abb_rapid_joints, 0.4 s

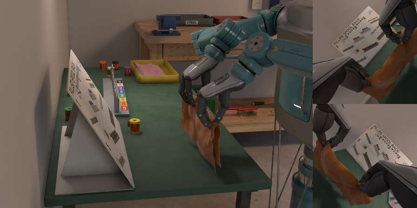R joints 84 4 -74 100 38 -100 75, 501 66 149, 0 0 -100, 99 13 0, 1, tips 16 39 123, 21 53 125, 4 56 124. L joints 97 63 -86 127 57 -71 60, 502 231 149, 0 0 -100, -99 15 0, 0, tips 15 -40 124, 22 -53 125, 5 -52 125. Torso joints 231. Base. Camera 825 1126 535, -18 -92 -34, -98 18 3
T_ROB_R: MoveAbsJ [84.5,3.7,-74.1,100.4,37.9,-100.2,75.3], vmax, fine, tool0;
T_ROB_R: g_MoveTo 0.6;
T_ROB_R: Set_thumb [15.8,39.1,123.3];
T_ROB_R: Set_index [21.0,53.4,125.0];
T_ROB_R: Set_middle [4.3,56.1,124.3];
T_ROB_L: MoveAbsJ [96.7,63.3,-85.7,126.9,56.9,-71.0,60.1], vmax, fine, tool0;
T_ROB_L: g_MoveTo 0.0;
T_ROB_L: Set_thumb [15.4,-39.8,123.7];
T_ROB_L: Set_index [21.8,-52.9,125.2];
T_ROB_L: Set_middle [4.6,-51.7,124.5];
Set_torso [230.7];
Set_base [0.0,0.0,0.0];

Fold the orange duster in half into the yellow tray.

T_ROB_R: MoveAbsJ [91.1,3.9,-75.6,99.9,44.5,-99.6,77.7], vmax, fine, tool0;
T_ROB_R: g_MoveTo 0.0;
T_ROB_R: Set_thumb [15.8,45.1,121.2];
T_ROB_R: Set_index [20.8,48.1,123.2];
T_ROB_R: Set_middle [4.3,55.0,124.2];
T_ROB_L: MoveAbsJ [99.8,63.0,-83.6,126.4,61.5,-73.7,58.4], vmax, fine, tool0;
T_ROB_L: g_MoveTo 0.5;
T_ROB_L: Set_thumb [16.1,-46.3,121.4];
T_ROB_L: Set_index [20.3,-46.5,123.0];
T_ROB_L: Set_middle [4.7,-49.6,123.5];
Set_base [0.0,-0.1,0.0];
